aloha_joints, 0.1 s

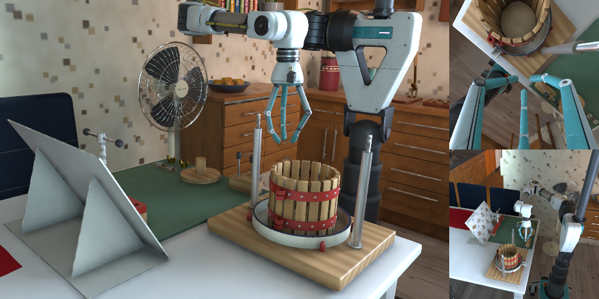R joints 99 49 -97 129 -87 84 -18, 337 -108 968, 0 4 -100, 13 -99 -4, 31, tips 0 -22 200, 19 11 200, -19 11 200. Torso joints 363. Base. Camera 1263 419 1234, -75 -60 -28, -63 78 2
[1.725, 0.854, -1.687, 2.255, -1.519, 1.468, -0.312, 0.18, 0.000, -0.022, 0.200, 0.019, 0.011, 0.200, -0.019, 0.011, 0.200, 0.363, 0.000, 0.000, 0.000]

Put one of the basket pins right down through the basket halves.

[1.708, 1.092, -1.704, 2.316, -1.557, 1.504, -0.572, 0.18, 0.000, -0.022, 0.200, 0.019, 0.011, 0.200, -0.019, 0.011, 0.200, 0.363, 0.000, 0.000, 0.000]
